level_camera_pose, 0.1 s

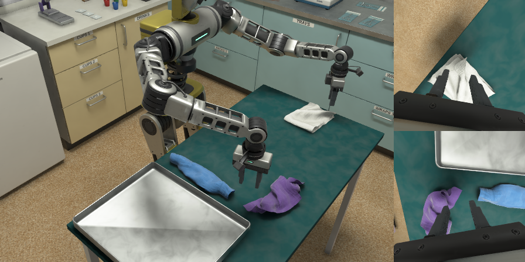R 174 886 872, 0 100 1, -92 0 38, 42. L 584 914 1391, -1 100 -4, -21 -4 -98, 44. Base. Camera 1003, 0 62 79, 100 -1 0
R544721468500600501408500538042 L646728598499600496479496402044 B500500500

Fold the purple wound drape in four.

R544722468500600501413500549042 L643726598497599490465490407044
